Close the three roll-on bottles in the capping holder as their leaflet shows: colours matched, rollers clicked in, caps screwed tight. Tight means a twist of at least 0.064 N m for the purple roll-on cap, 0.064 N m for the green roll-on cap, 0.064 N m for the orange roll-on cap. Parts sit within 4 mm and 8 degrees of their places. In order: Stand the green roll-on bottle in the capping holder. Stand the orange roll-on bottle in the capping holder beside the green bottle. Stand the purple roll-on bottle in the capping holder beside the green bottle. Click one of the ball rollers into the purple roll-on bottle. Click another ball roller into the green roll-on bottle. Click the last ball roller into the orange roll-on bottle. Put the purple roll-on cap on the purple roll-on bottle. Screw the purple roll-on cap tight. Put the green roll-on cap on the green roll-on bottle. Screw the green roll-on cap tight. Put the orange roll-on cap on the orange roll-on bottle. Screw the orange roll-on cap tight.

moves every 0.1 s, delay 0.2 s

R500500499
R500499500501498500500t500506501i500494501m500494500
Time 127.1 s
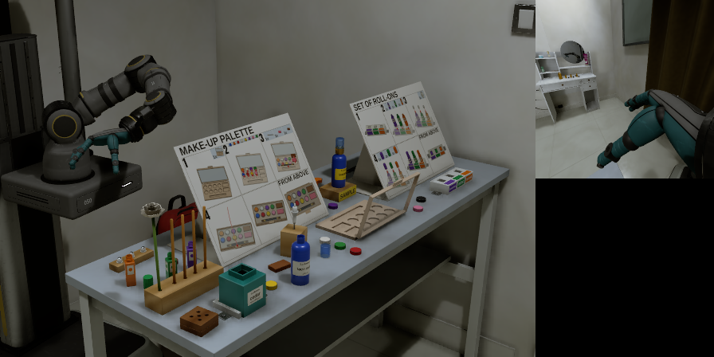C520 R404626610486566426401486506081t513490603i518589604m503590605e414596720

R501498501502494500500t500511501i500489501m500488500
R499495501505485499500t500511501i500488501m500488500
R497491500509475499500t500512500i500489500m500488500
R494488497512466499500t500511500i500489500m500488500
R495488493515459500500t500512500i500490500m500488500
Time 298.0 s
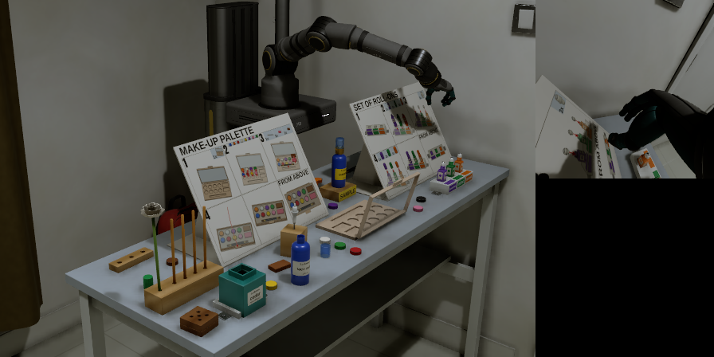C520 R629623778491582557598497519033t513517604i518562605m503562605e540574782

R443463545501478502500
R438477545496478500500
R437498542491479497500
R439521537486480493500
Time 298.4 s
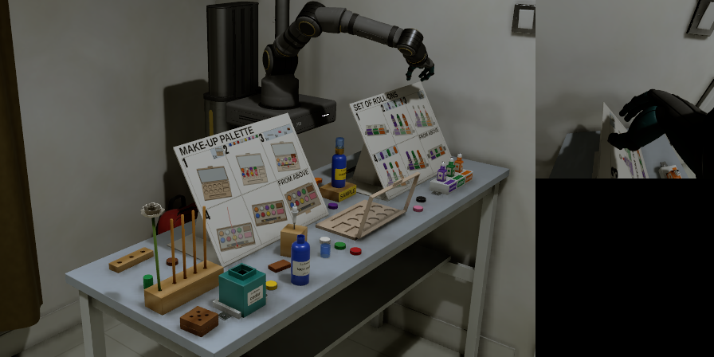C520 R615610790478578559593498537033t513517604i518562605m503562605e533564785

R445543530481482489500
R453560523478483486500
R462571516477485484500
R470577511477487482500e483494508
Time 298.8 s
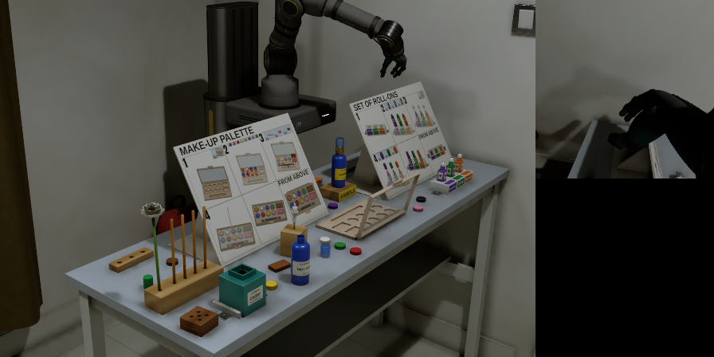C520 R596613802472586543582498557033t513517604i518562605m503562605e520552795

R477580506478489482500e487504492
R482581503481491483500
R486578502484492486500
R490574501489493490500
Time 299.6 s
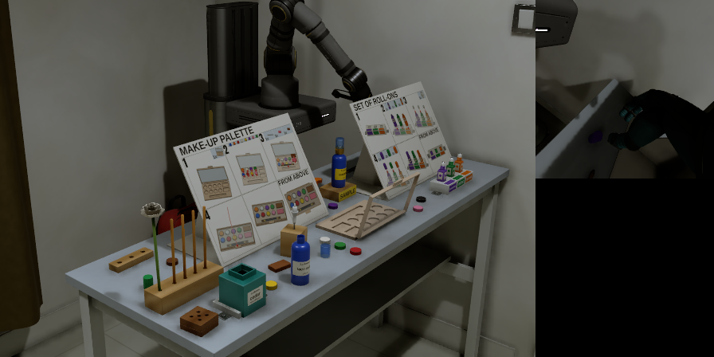C520 R582663805499600501566500575033t513517604i518562605m503562605e516560784

hold
hold
R500500500
hold
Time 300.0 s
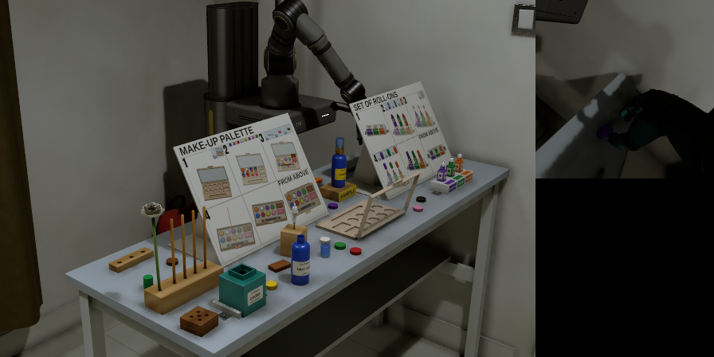C520 R582669805500600500566500575033t513517604i518562605m503562605e517562782

hold
R500505500500499500500t500501500i500501500
R500511499t500507499i500497500m500498500
R501521499t500501500i500500501m500500501
R501527499t500507499i500496500m500498500
R501526500t500498501i500500501m500499500
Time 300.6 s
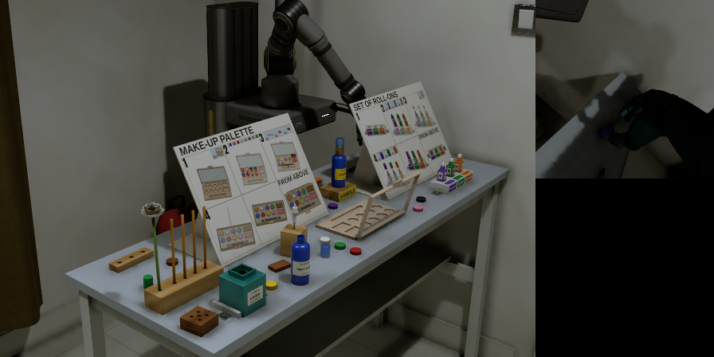C520 R582671805500600500565500576029t513520604i518561605m504561605e518565780

R500520500
R499512500i500501500
hold
hold
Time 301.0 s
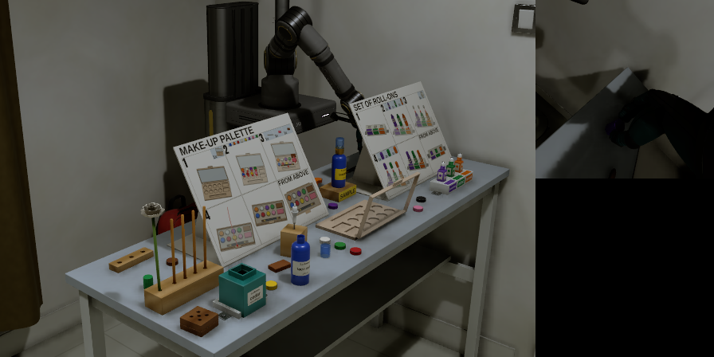C520 R582678805500600500565500576028t513520604i518560606m504561605e520569777

R500500499t500504500i500496500m500497500
Rt500506500i500495500m500495500
Ri500495500m500495500
Rt500505500i500495500m500495500
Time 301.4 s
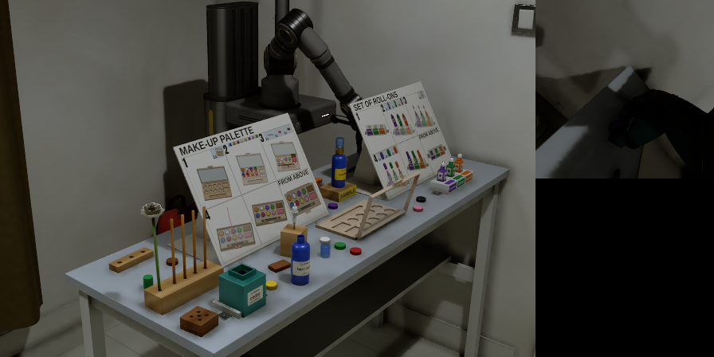C520 R582680805500600500565500576026t513520605i518559605m504559605e521571777

Rt500505500i500495500m500495500
Rt500503500i500494500m500495500
Rt500504499i500497499m500499500
Rt501511496i500494497m500498498
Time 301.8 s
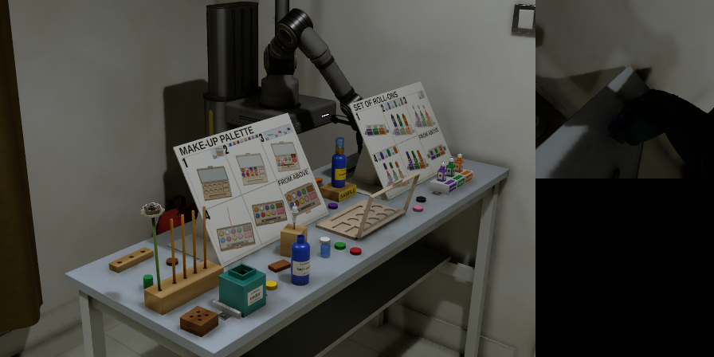C520 R582680805500600500565500576017t513525605i518554606m504554605e521571777

Rt501519493i499490496m500496497
Rt502520493i499488496m500494497
hold
Rt501517494
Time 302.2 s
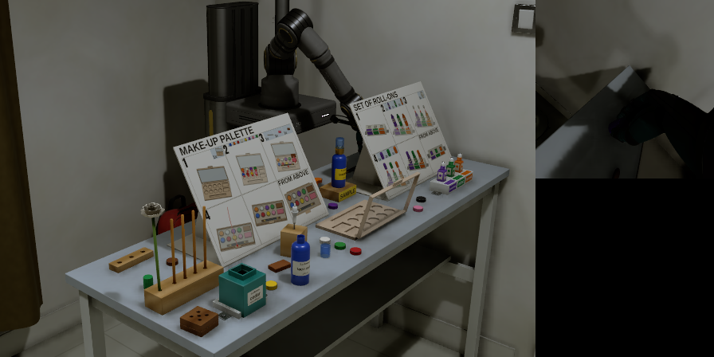C520 R582680805500600500565500576014t513527604i518552605m503554605e521571777

hold
hold
R499493500
R497485499501500501500
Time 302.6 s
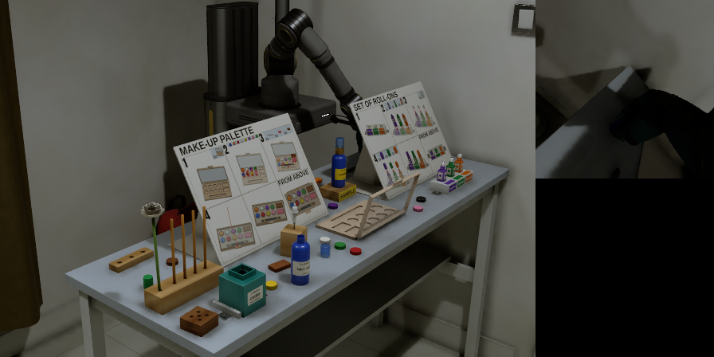C520 R582680805500600500565500576013t513527604i518552605m503554605e521571777

R489471497504501504500
R479459493507503508500
R470446489511504512500
R465436486514504515500
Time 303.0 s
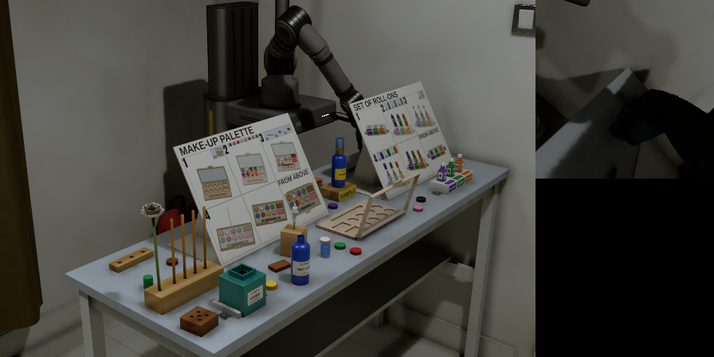C520 R580674805498600502565500576013t513527604i518552605m503554605e517565780

R468429484517502517500
R474424482518499519500
R481421480518495519500
R487420479517492519500
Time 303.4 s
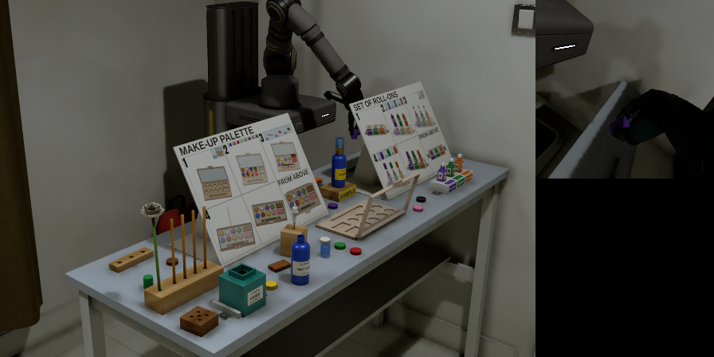C520 R571658801485598514568500573013t513527604i518552605m503554605e511555789

R492423478515489518500
R496430478512487516500
R500446479509489512500
R502463483507492509500
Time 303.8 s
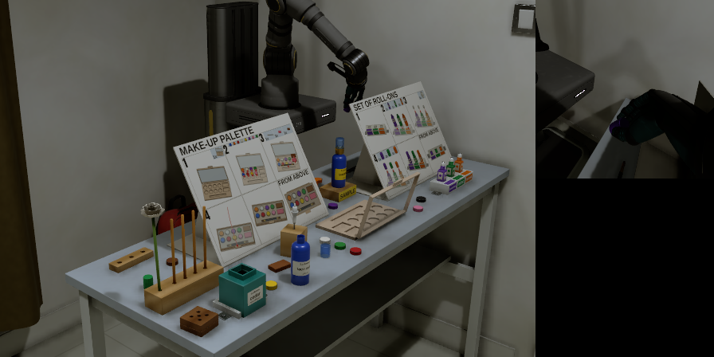C520 R565633796465589529563500577013t513527604i518552605m503554605e512550795

R503480488
hold
hold
hold
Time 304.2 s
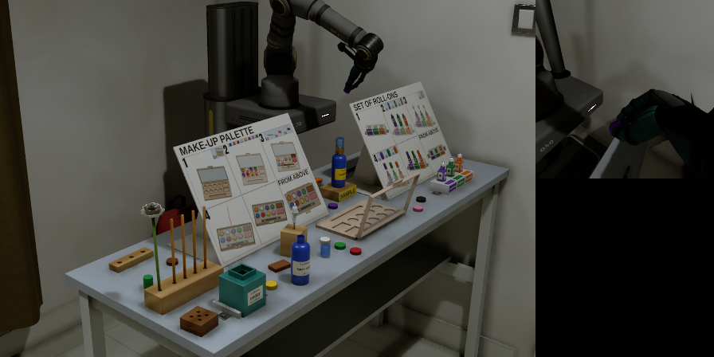C520 R565618790452582532555500583013t513527604i518552605m503554605e515553792

hold
hold
B500498500
B499493501
B498488501
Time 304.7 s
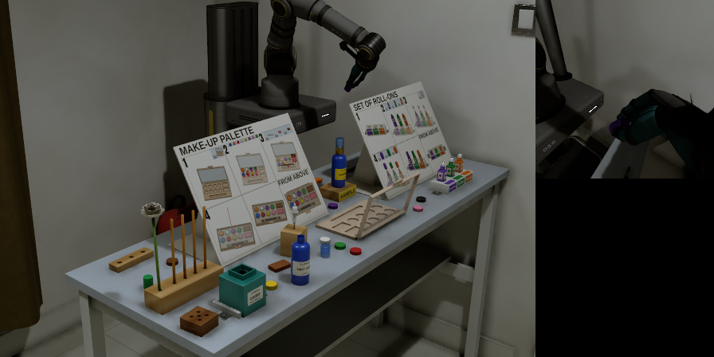C520 R565617789452581532555500584013t513527604i518552605m503554605e515553791

B497483502
R499499499 B497478502
B496472503
B495467503
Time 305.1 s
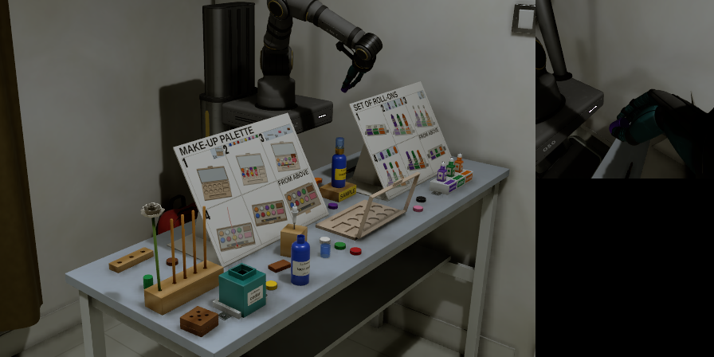C520 R561617786451581532554500584013t513527604i518552605m503554605e511553787

B494463504
B494459504
B493454504
B492450505
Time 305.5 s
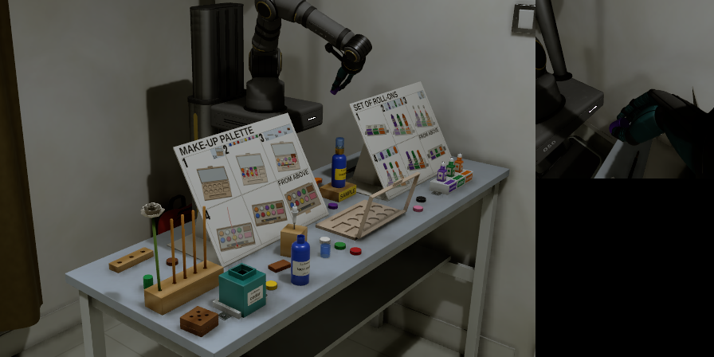C520 R552617778451581531554500584013t513527604i518552605m503554605e503553780

B492446505
B491442506
B491438506
B490435506
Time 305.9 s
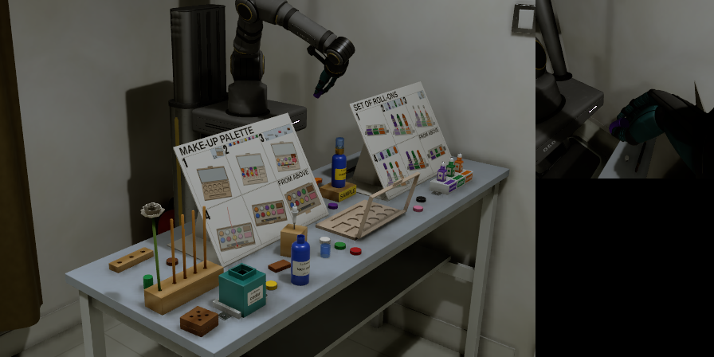C520 R537617765451581531553500585013t513527604i518552605m503554605e489553767

B490432506
B490430507
B489427507
B489425507
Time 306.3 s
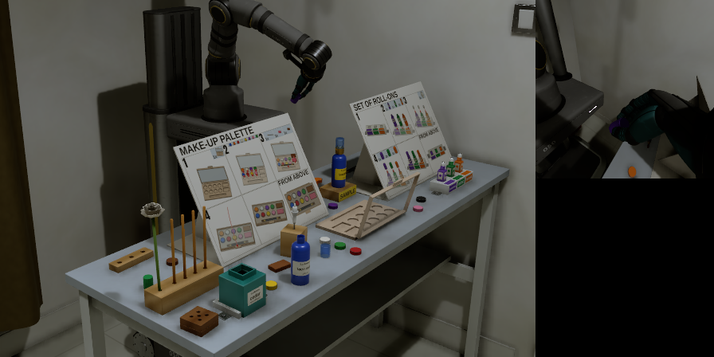C520 R519617747450581530551500586013t513527604i518552605m503554605e471553749

B489423508
B489422508
B488421508
B488421508
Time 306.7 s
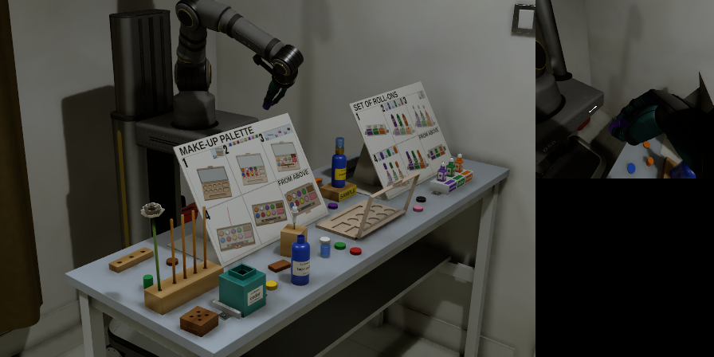C520 R495617724449581529549500587013t513527604i518552605m503554605e445553723

B488420508
B488420508
B488420508
B488421507
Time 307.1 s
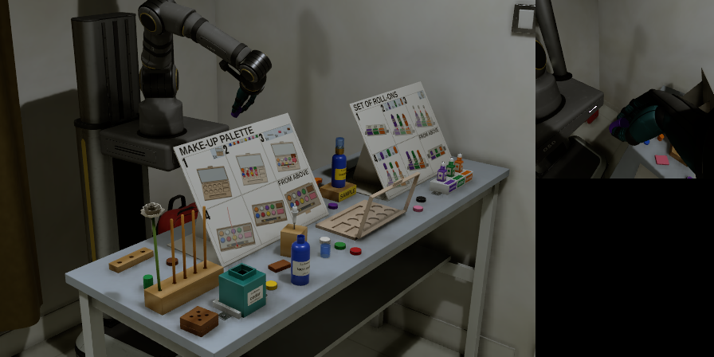C520 R474617702449581528547500588013t513527604i518552605m503554605e424553700

B489422507
B489423507
B489425508
B489427507
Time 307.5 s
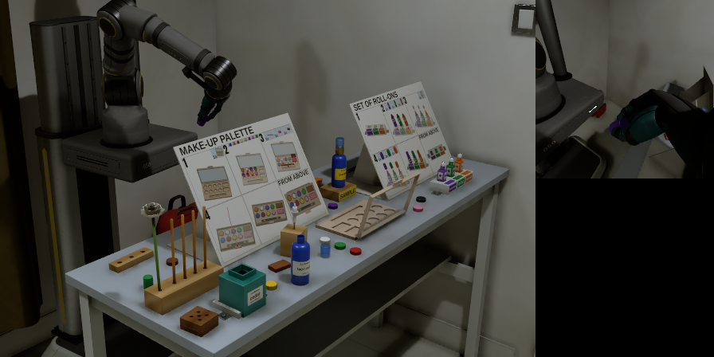C520 R455617683448581527545500589013t513527604i518552605m503554605e408553682

B489429507
B490431507
B490435507
Rm501493497 B491438506
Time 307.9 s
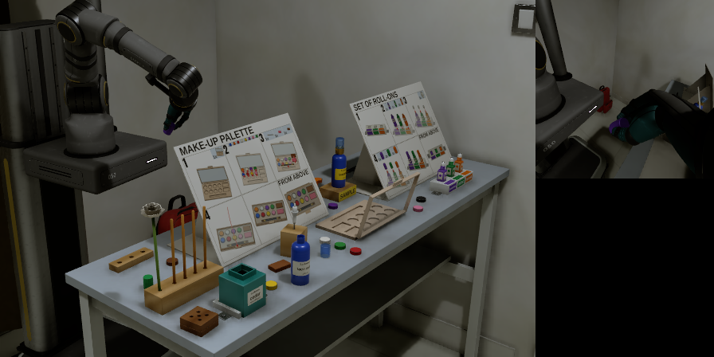C520 R434617660448581525543500590013t513527604i518552605m503554605e384553655

B491441505
B492445505
B492449505
B493453505
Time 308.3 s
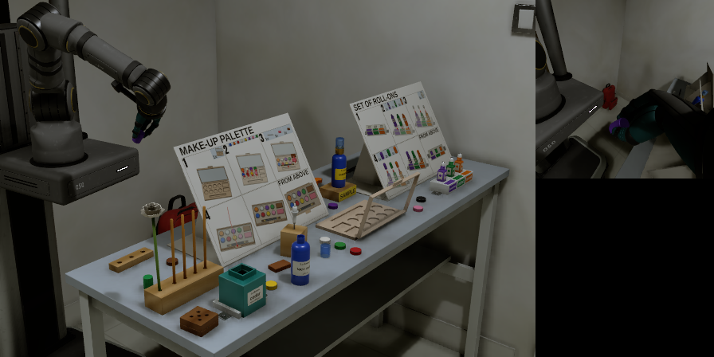C520 R419617642447581525542500591013t513527604i518552605m503554605e369553637

B494458504
B495462504
B495467503
B495472503
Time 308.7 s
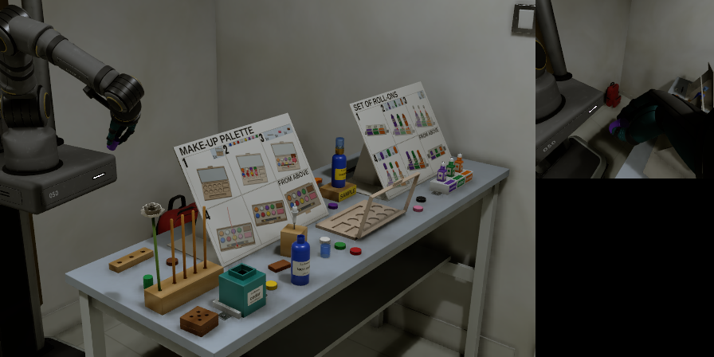C520 R409617629447581524541500591013t513527604i518552605m503554605e359553623

B496477502
B497482502
B498487501
B499492501
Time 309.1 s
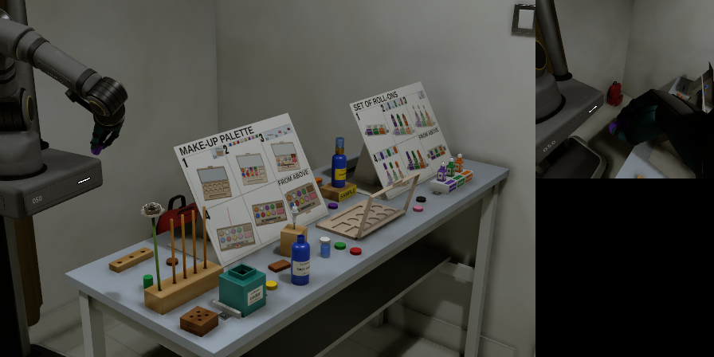C520 R403617623447581524540500592013t513527604i518552605m503554605e354553617

hold
hold
hold
hold
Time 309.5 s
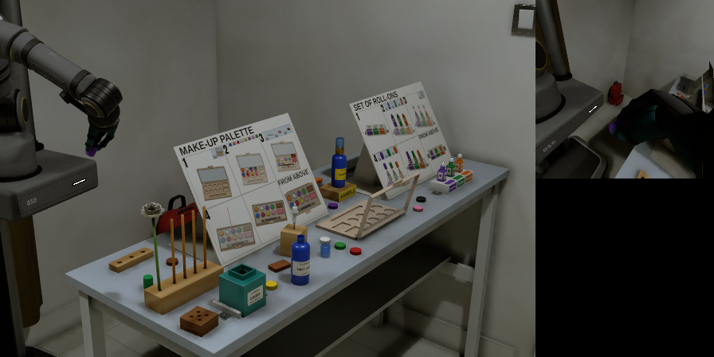C520 R401617620447581524540500592013t513527604i518552605m503554605e351553614

hold
hold
B500498502
B500494505
B501490509
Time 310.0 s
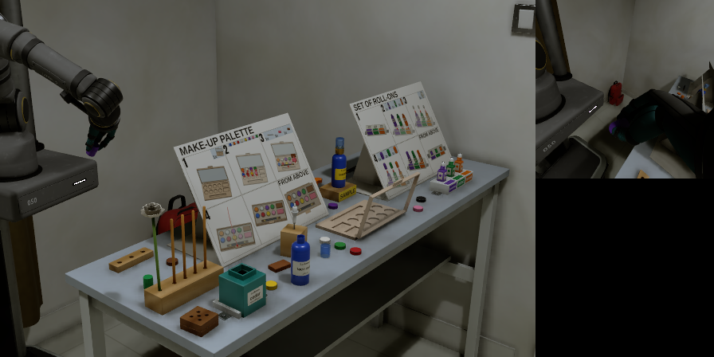C520 R401617621447581524540500592013t513527604i518552605m503554605e351553614

B501486513
B502483516
B502479520
B502475523
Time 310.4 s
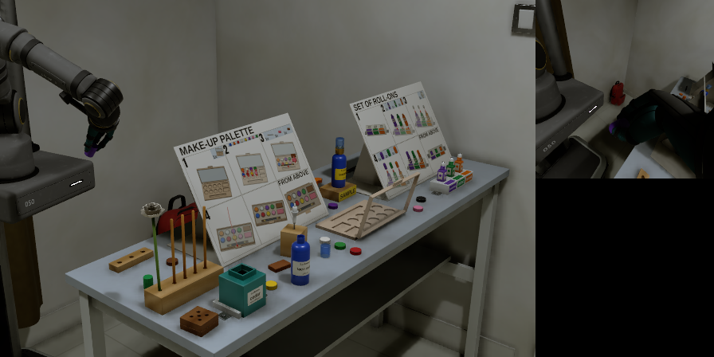C520 R400617618446581522537500593013t513527604i518552605m503554605e351553610

B502471527
B503468530
B504465533
B504461536
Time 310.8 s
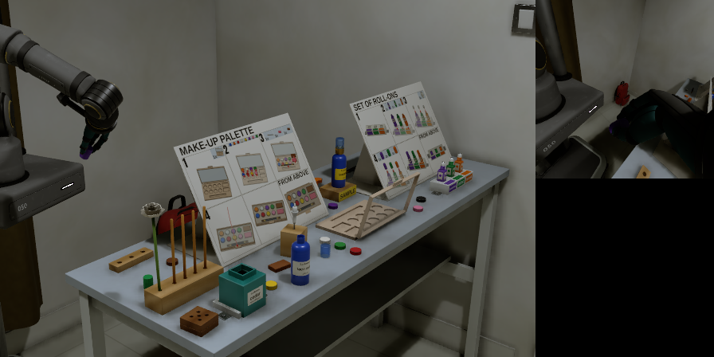C520 R399617614445581518530500595013t513527604i518552605m503554605e350553602

B505457539
B505454543
B505451546
B506449549
